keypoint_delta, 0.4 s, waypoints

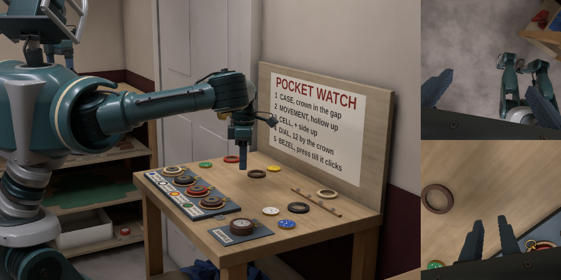R 89 494 1403, -1 100 0, -7 0 -100, 23. L -498 275 1682, 0 100 0, 70 0 -72, 110. Base. Camera 564, 0 29 96, 100 1 0

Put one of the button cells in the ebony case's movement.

R653516441501500500501500500 L500500500
